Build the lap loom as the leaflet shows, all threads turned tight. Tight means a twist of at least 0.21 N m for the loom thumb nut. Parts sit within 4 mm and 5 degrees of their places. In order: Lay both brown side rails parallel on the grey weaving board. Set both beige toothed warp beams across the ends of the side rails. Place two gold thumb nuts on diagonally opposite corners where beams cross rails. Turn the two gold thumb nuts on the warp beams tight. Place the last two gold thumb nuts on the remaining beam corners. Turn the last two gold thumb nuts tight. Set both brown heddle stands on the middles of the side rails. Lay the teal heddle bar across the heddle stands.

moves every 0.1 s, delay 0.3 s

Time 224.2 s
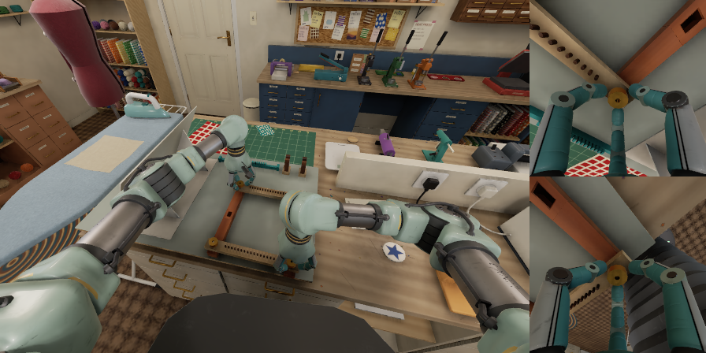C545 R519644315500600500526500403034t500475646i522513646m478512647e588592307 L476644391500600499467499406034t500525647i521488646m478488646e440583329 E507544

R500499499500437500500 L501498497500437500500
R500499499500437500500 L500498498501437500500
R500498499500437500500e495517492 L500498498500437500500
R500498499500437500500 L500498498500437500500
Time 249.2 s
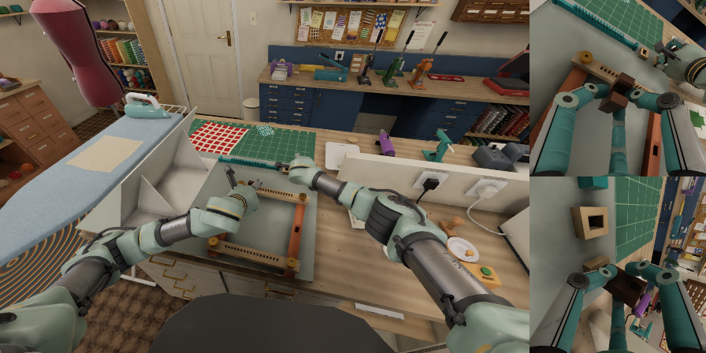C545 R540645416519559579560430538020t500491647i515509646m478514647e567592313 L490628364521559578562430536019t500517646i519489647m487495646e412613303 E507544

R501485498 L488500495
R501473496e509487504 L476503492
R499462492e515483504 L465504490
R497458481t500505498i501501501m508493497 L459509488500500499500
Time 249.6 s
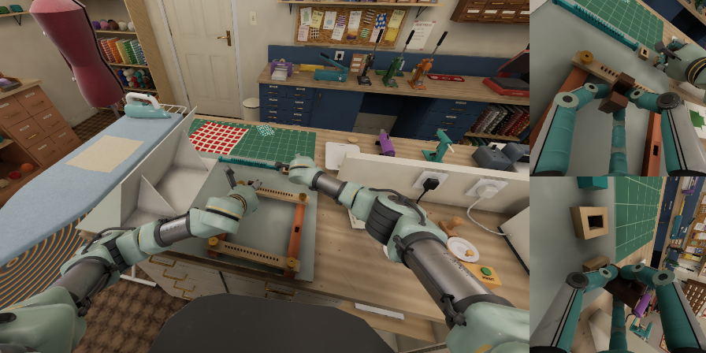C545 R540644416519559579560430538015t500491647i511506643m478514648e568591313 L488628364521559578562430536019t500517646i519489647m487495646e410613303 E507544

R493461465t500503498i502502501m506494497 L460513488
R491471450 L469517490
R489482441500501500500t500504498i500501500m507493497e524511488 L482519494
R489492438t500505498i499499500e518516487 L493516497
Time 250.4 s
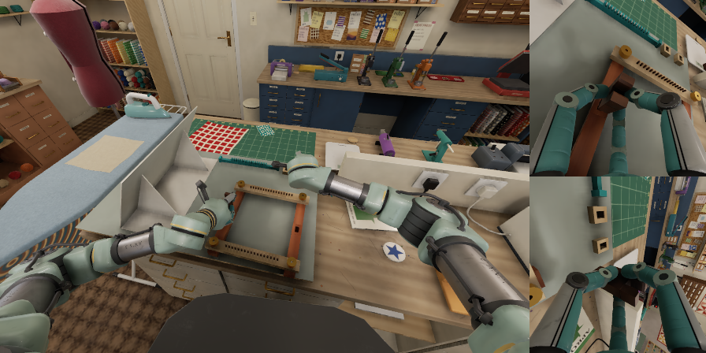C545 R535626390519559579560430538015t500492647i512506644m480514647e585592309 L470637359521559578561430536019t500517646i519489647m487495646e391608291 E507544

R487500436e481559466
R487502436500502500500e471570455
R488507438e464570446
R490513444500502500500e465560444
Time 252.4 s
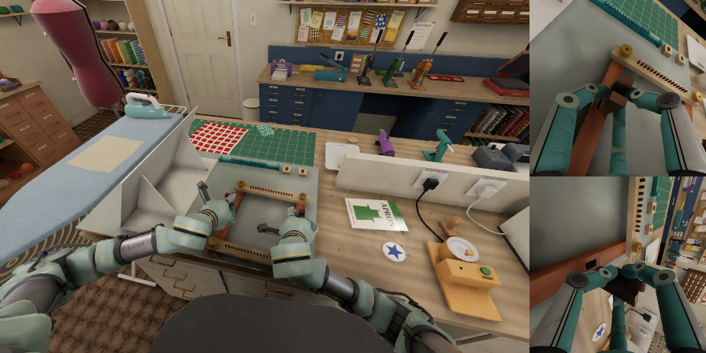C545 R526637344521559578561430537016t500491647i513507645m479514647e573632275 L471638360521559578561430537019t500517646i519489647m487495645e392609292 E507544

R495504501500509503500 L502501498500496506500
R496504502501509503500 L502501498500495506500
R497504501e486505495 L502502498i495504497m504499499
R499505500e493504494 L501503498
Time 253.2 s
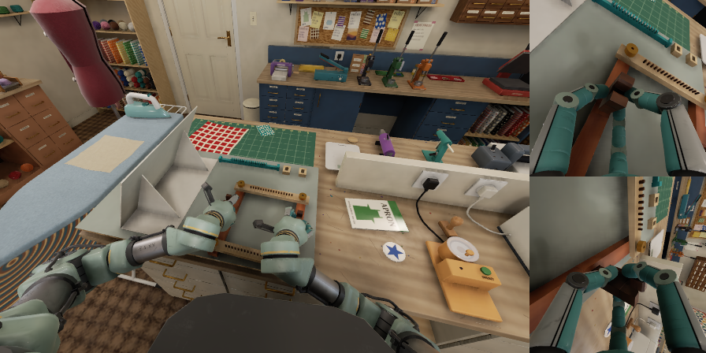C545 R524641345527560576567432529016t500491647i514507645m479514647e565635272 L471640360512560579564435540019t500517646i519489647m487495645e397613293 E507544

R501506499500500501500 L501506499m503498499
R501503499 L501503499
L501501499
hold
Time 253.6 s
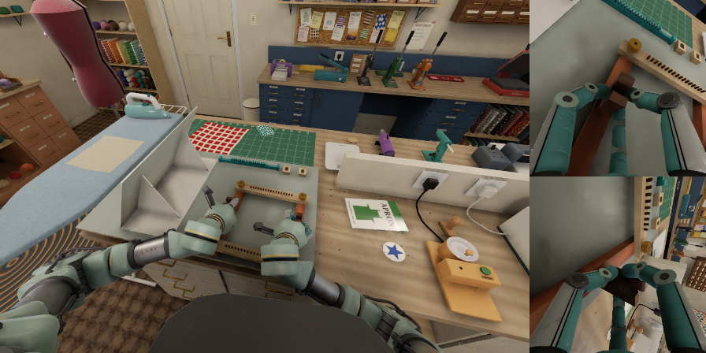C545 R524644345527559576567432529016t500491647i514507645m479514647e566635272 L471643360512560579564435540019t500517645i519490647m487495645e397614292 E507544

hold
hold
R501499499t500502499m502497499 Li497502499m501499500
Rt500499500m501500500 Lt500501500i499500500m500501500
Rt500498500i501501500m499501500 Lt500502500i501499500m499499500
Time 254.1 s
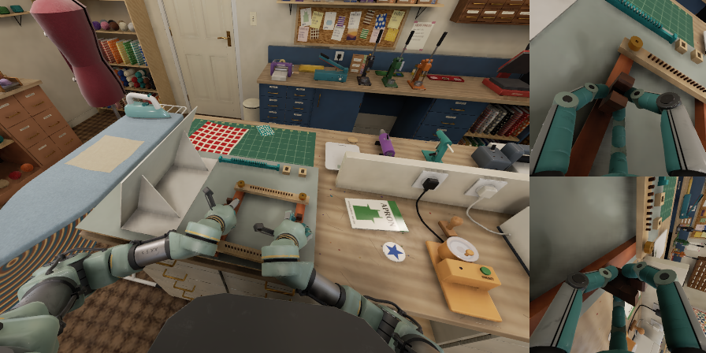C545 R524644345527560576568433529016t500491647i514507645m479514647e567635271 L471644360512560579564435540019t500517645i519490647m487495645e397614292 E507544

Rt500497500i503502500m497501500 Lt500503500i502499500m497498500
Rt500496500i504502500m496501500 Lt500504500i504498500m496497500
Rt500487500i508505501m493503500 Lt500508500i507496499m491493500
Rt500484500i510506502m493503500 Lt500512501i508495500m488491501
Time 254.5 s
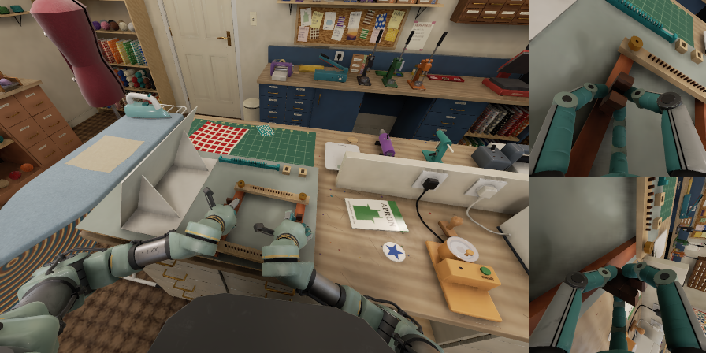C545 R524644345527560576568433529020t500489647i514508645m478515647e567635271 L471644360512560579564435540022t500519646i521488647m486495645e397614292 E507544

Ri507504502m496501500 Li505497500
Rm501498499 Lm493495501
Rm504497499
Rm504497499 Lt500501500
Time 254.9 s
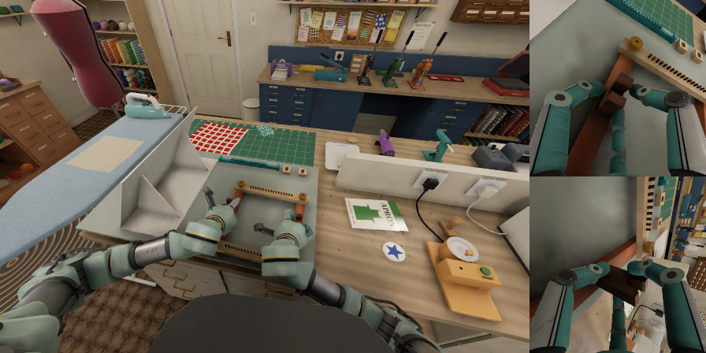C545 R524644345527560576568433529041t500474647i523513646m471518647e567635271 L471644360512560579564435540044t500530646i528484647m475487646e397614292 E507544

Rm503498500 Lt500501500
R499496495 L500495495m499499500
R497490488 L499490488
R498482481500500501500 L498481480
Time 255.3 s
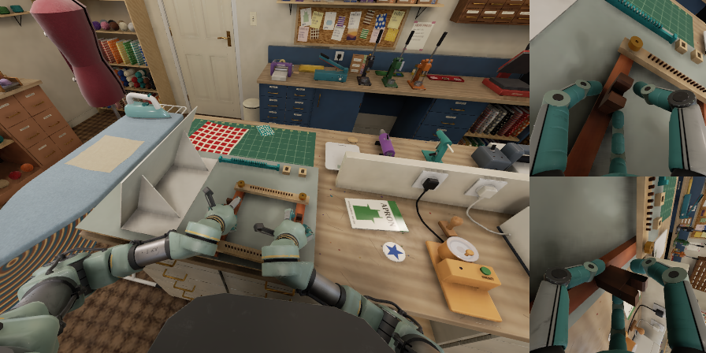C545 R524644345527560576568433529040t500472647i524514647m475515646e567635271 L471644360512560579564435540048t500532646i528484647m473485646e397614292 E507544

R503473476499499503500 L499470475500500499500
R518470481499498506500 L504460483498501497500
R538471494498496510500 L511452501497502494500
R555474507498495512500 L520456524496503491500
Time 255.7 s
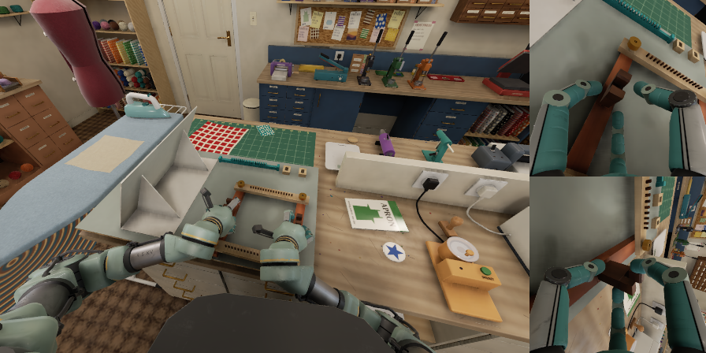C545 R523639340526560576569434530039t500472647i524513647m476514647e563637267 L470638354512560579564434540049t500532646i528484647m472484646e396614290 E507544

R563476514497494514500 L528470541495503490500
R563476515497493514500e566480502 L533485550495504490500e523488531
R562475514497493515500e573472500 L535494552495504491500
R561474513498493515500e578464496 L532500548496503491500
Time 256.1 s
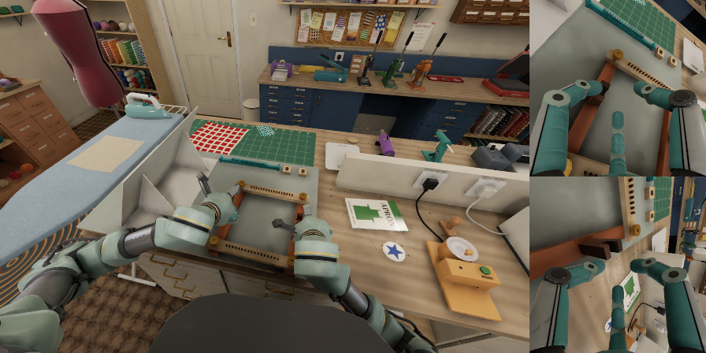C545 R539630341512565575575445536039t500472647i524513647m476514647e575636265 L476624360520562576559431541049t500532646i528484647m472484646e399609300 E507544

R561474513498494515500e579457490 L528505542497503492500
R561475513498494514500e571457485 L522510533497502493500
R560475513498494514500e558460482 L516512524498502495500
R556476513498494514500e544467482 L509510514499501496500
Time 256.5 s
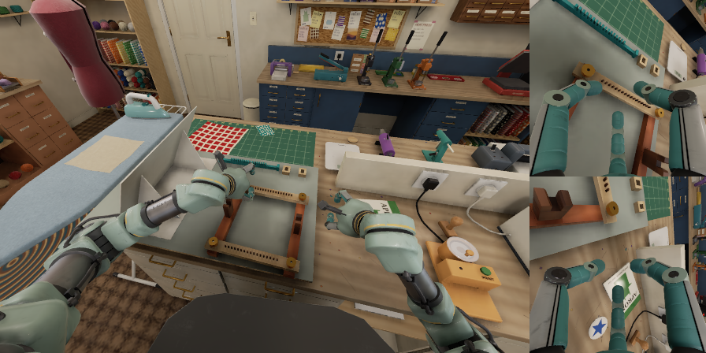C545 R560622346494568573581460544039t500472647i524513647m476514647e602625263 L487624377530564571553427544049t500532646i528484647m472484646e408606308 E507544

R550479512499494513500e531473486 L503505506
R541482510499495511500e521480491 L500501501
R531486507500497508500
R519490504500498505500
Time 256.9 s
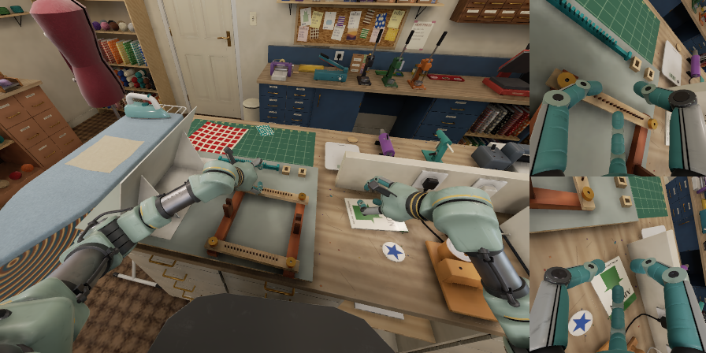C545 R580614351477568570583476551039t500472647i524513647m476514647e620612256 L491628384534564569550425544049t500532646i528484647m472484646e412607310 E507544

R508495501
hold
R499499499
hold
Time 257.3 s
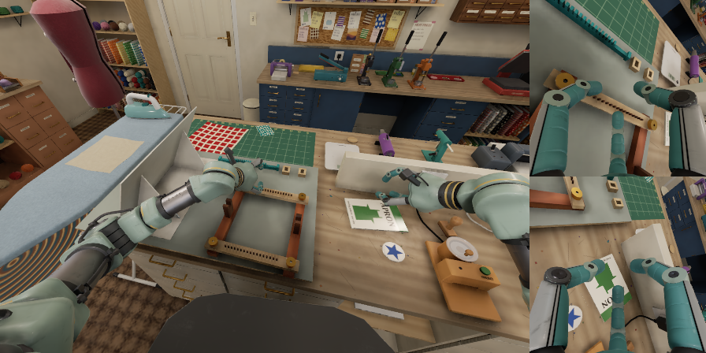C545 R589611353469566569582482554039t500472647i524513647m476514647e624608255 L492628384534563569549425544049t500532646i528484647m472484646e412607310 E507544

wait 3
R497499499 L498499499
hold
hold
L498499499
hold
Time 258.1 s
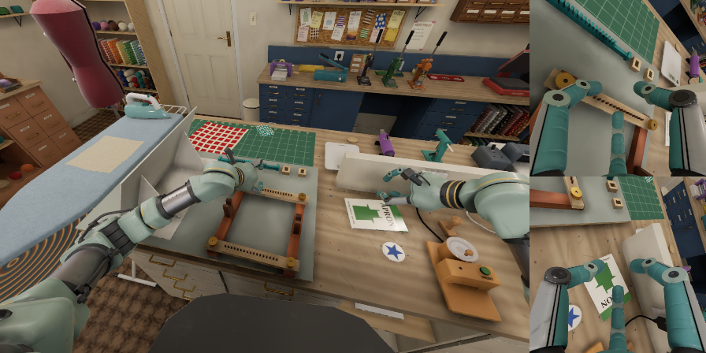C545 R588611353469566569582482554039t500472647i524513647m476514647e623608255 L492628384534563569549425544049t500532646i528484647m472484646e412607309 E507544

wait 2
B500500495
B500501486
B500502475
B499502464
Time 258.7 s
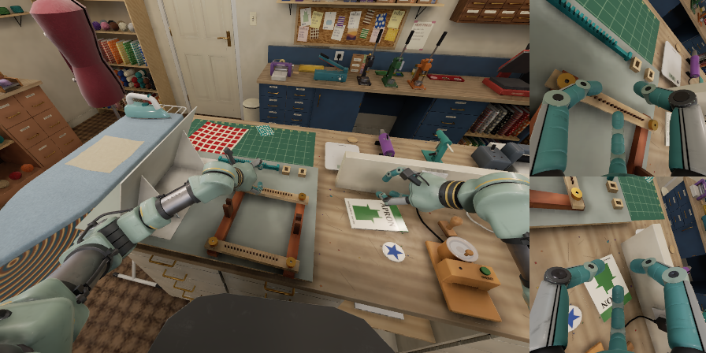C545 R588611353469566569582482554039t500472647i524513647m476514647e624608254 L491628384534563569549425544049t500532646i528484647m472484646e412607310 E507544

B499502454
B499503445
B499504438
B499504431
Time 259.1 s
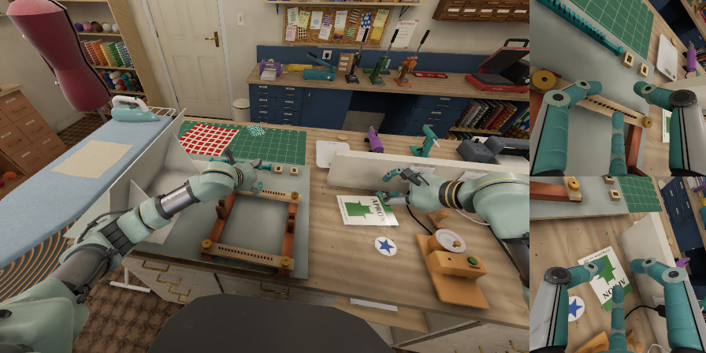C545 R588611353469566569582482554039t500472647i524513647m476514647e624608252 L491628384534564569549425544049t500532646i528484647m472484646e413607311 E507544

B499504425
B499504420
B499504417
B499505415
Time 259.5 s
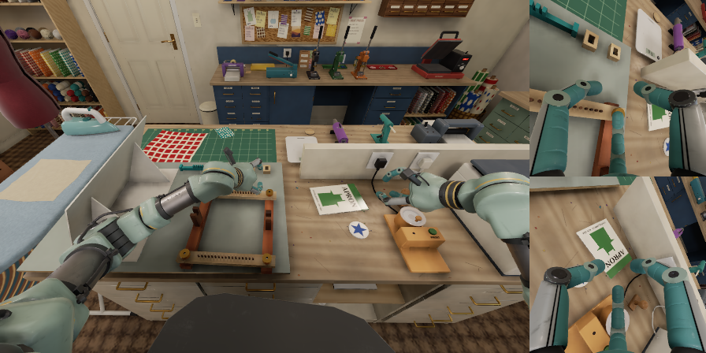C545 R588611353469566569582482554039t500472647i524513647m476514647e624608255 L491628384534563569549425544049t500532646i528484647m472484646e412607309 E507544

B499505414
B499505415
B499504417
B499504421
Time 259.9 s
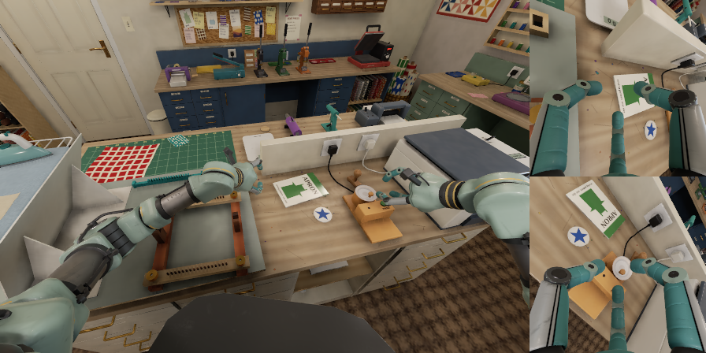C545 R588611353469566569582482554039t500472647i524513647m476514647e624608251 L491628384534564569550425544049t500532646i528484647m472484646e414607312 E507544

B499504426
B499504433
B499503440
B499503448
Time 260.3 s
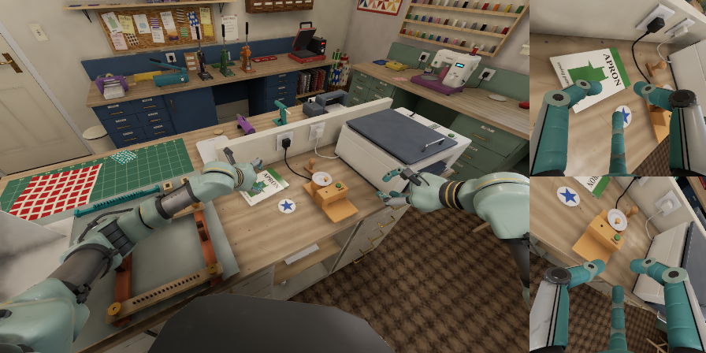C545 R588611353469566569582482554039t500472647i524513647m476514647e624608251 L491628384534564569550425544049t500532646i528484647m472484646e413607312 E507544

B499503457
B499502466
B500501477
B500500488
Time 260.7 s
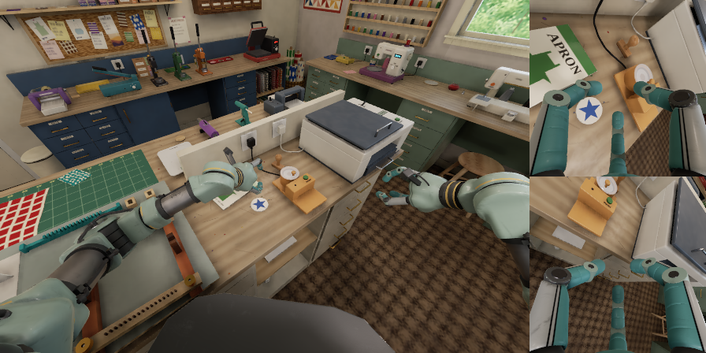C545 R588611353469566569582482554039t500472647i524513647m476514647e623608253 L491628384534564569550425544049t500532646i528484647m472484646e412607311 E507544

hold
hold
hold
hold
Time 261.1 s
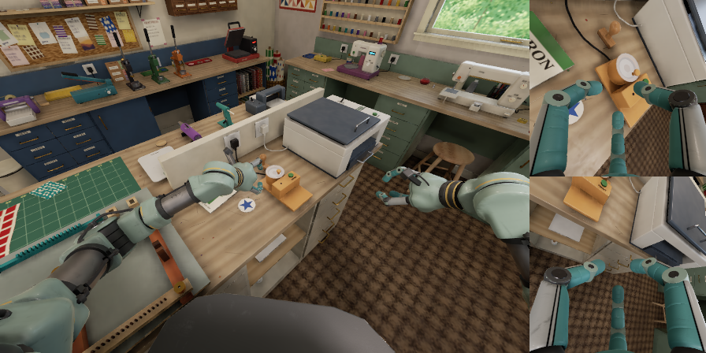C545 R588611353469566569582482554039t500472647i524513647m476514647e623608255 L491628385534564569550425544049t500532646i528484647m472484646e411607310 E507544

hold
hold
hold
E509500
E533501
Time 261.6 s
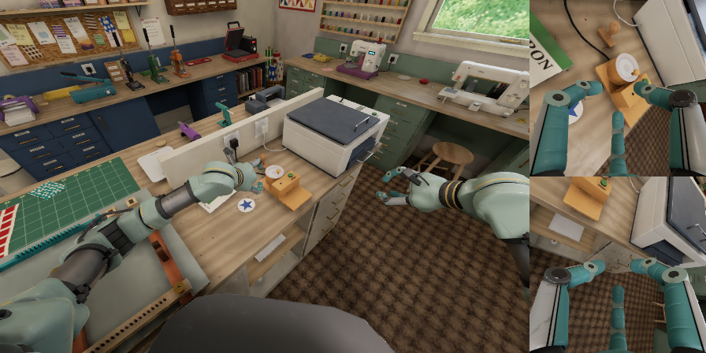C545 R588611353469566569582482554039t500472647i524513647m476514647e624608255 L491628384534563569549425544049t500532646i528484647m472484646e411607309 E507544

E567502
E602503
E627503
E637504
E630504
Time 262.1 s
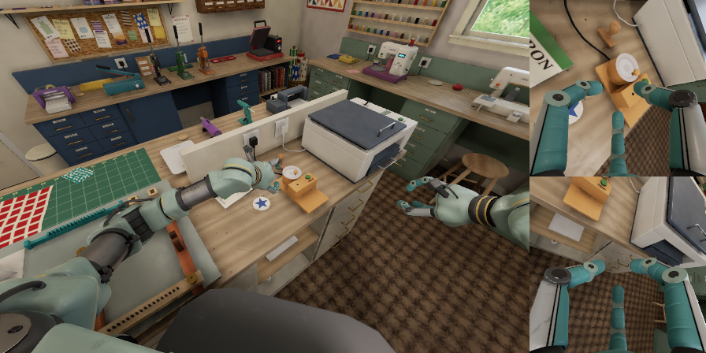C545 R611611332484566574592482536039t500472647i524513647m476514647e625608229 L523628383548564561558425533049t500532646i528484647m472484646e429607326 E518545

E608503
E573502
hold
hold
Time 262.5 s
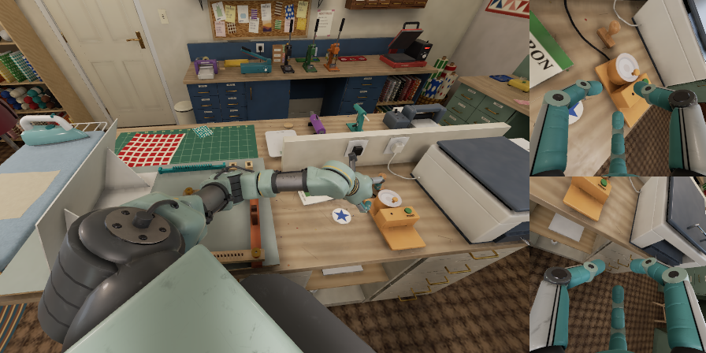C546 R646611261524566571597482483039t500472647i524513647m476514647e605608165 L596628350572563527566425499049t500532646i528484647m472484646e487607350 E549546

hold
hold
hold
hold
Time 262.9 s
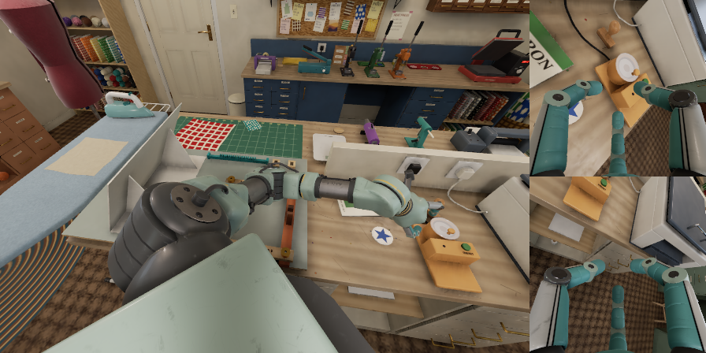C546 R648611241534566567594482470039t500472647i524513647m476514647e594608151 L611628336575563517565425490049t500532646i528484647m472484646e503606350 E557546

L491499505499499502500t500499500i498501499m501500500
L483499511497498505500t500495500i495503499m504502500
L471499519496496509500i495503500
L463499524495494511500t500495500
L455499530494492514500t500499500i500499500m501501500
L450500534493491516500t500496499i496502498m504503499
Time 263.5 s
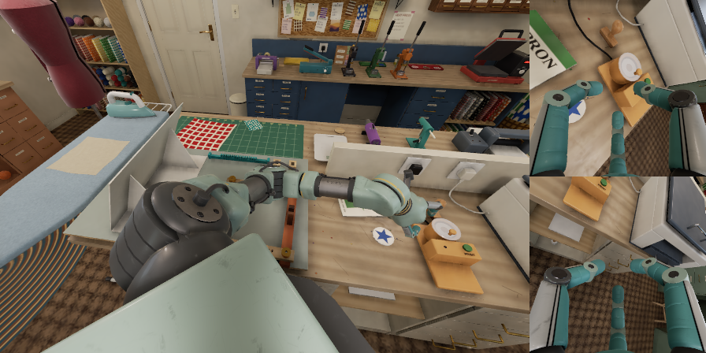C546 R648611241534566567594482470039t500472647i524513647m476514647e594608152 L608628338573567517568427492044t500530646i526486646m473485646e500604353 E557546

L448500536493491517500t500499500i499500500m502501500
L447500536493491517500t500498499i496502499m503501499e474475519
L447500536494490517500t500496499i494504498m505503498e475476516
L447500537494490517500t500501501i501500501m500500501e476476514
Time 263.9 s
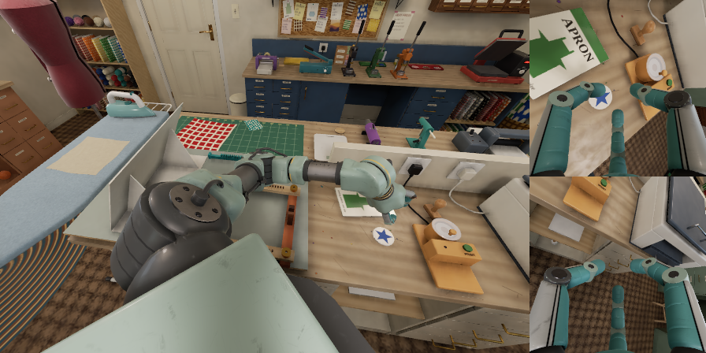C546 R648610241534566567594482470039t500472647i524513647m476514647e594608151 L592629349558579518580440504037t500526646i522487646m476487646e491596361 E557546

L447500536495489517500e477477512
L447501536496489518500
L447501536497489518500t500501500
L447501536497489518500
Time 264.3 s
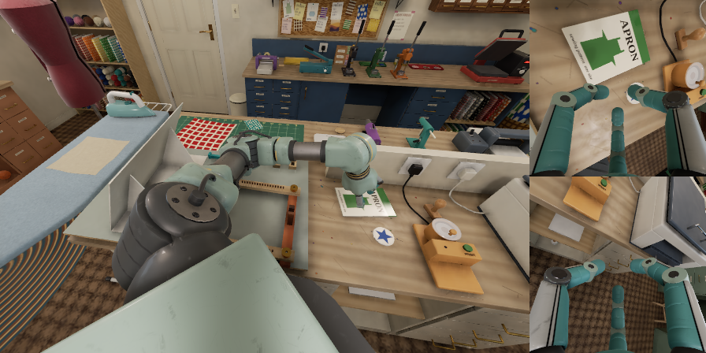C546 R648610241534566567594482470039t500472647i524513647m476514647e594608151 L573630362539591517589458518031t500524646i519489646m479488646e481587366 E557546

L448500536497489517500
L448501536498489517500
L448501536499488517500
L447502536500488518500
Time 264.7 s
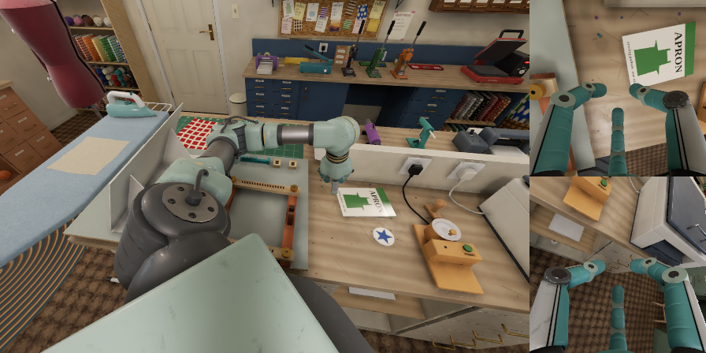C546 R648611241534566567594482470039t500472647i524513647m476514647e594608151 L553631375516597517592479532036t500526647i522487647m478487647e473580369 E557546

L447501536500488518500
L447501535501489518500
L447501535502489517500
L448502535502489517500
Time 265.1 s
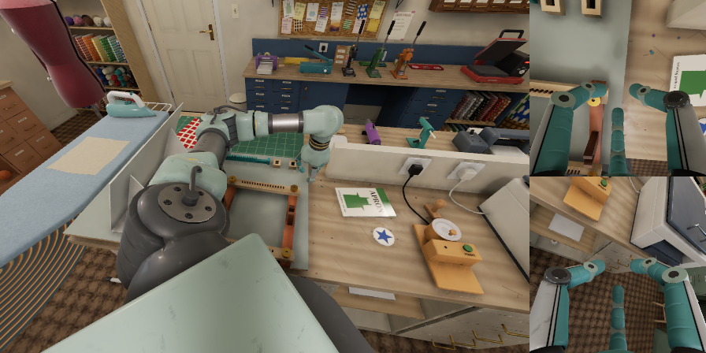C546 R648610241534566567594482470039t500472647i524513647m476514647e594608151 L534632388492598516589499546036t500526647i522487647m478487647e468574371 E557546

L448502536503489517500
L448502535503489518500
L447502535504490518500
L447501535505490518500
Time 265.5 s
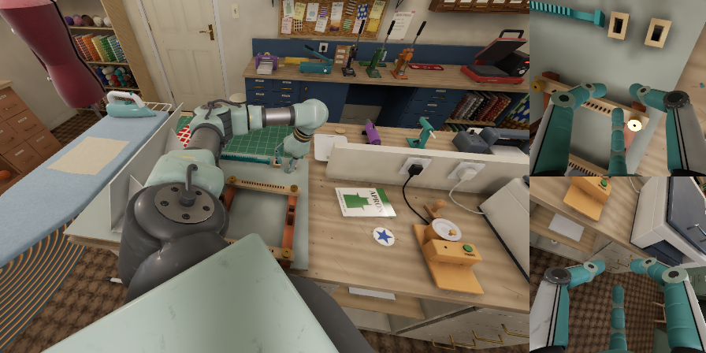C546 R648610241534566567594482470039t500472647i524513647m476514647e594608151 L515632401470594515580517558036t500526647i522487647m478487647e465572371 E557546

L447502535505491517500
L448502535506491517500
L448502535506491517500
L449503534507491517500
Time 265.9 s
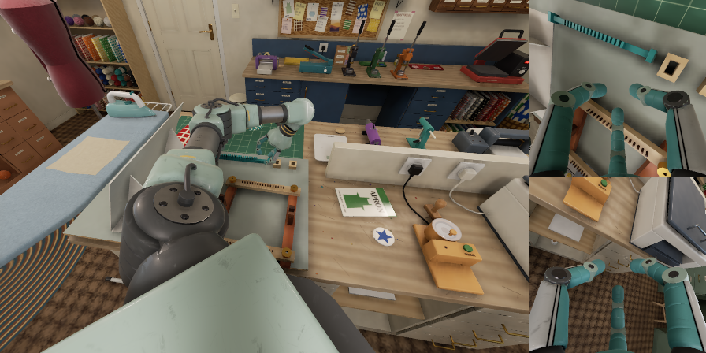C546 R648610241534566567594482470039t500472647i524513647m476514647e594608151 L496633414448584514567530568036t500526647i522487647m478487647e466572371 E557546

L455506529506493516500
L463511524505495513500
L477515515504497508500
L488516507503499504500
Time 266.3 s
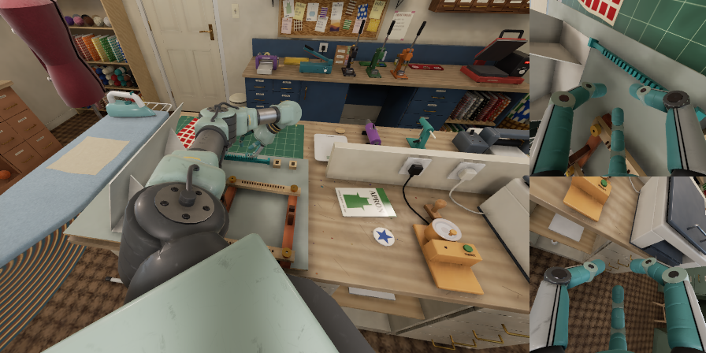C546 R648610241534566567594482470039t500472647i524513647m476514647e595608151 L477634427431571512551537577036t500526647i522487647m478487647e471576370 E557546

L496511501
hold
L500500498
hold
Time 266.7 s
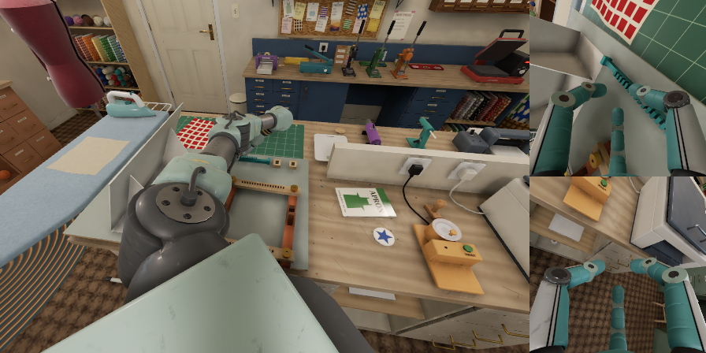C546 R648610241534566567594482470039t500472647i524513647m476514647e594608151 L468640433423563511544539581036t500526647i522487647m478487647e478580369 E557546

hold
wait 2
L501498497
L501498496
hold
